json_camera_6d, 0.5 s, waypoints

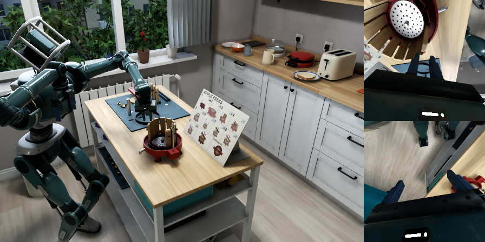R -528 -39 1382, 0 87 49, 26 -47 84, 110. L -186 -14 1639, 1 65 76, -100 0 1, 25. Base. Camera 1000, -1 -87 -49
{"right": {"position": [-0.528, -0.039, 1.382], "rotation": [-0.966, -0.126, 0.226, 0.259, -0.473, 0.842], "gripper": 0.110}, "left": {"position": [-0.186, -0.014, 1.639], "rotation": [-0.006, 0.756, -0.655, -1.000, -0.001, 0.008], "gripper": 0.025}, "base": [0.000, 0.000, 0.000]}

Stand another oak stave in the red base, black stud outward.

{"right": {"position": [-0.528, -0.039, 1.383], "rotation": [-0.966, -0.126, 0.227, 0.259, -0.473, 0.842], "gripper": 0.110}, "left": {"position": [-0.269, -0.098, 1.789], "rotation": [0.132, 0.721, -0.680, -0.990, 0.069, -0.119], "gripper": 0.025}, "base": [0.000, 0.000, 0.000]}
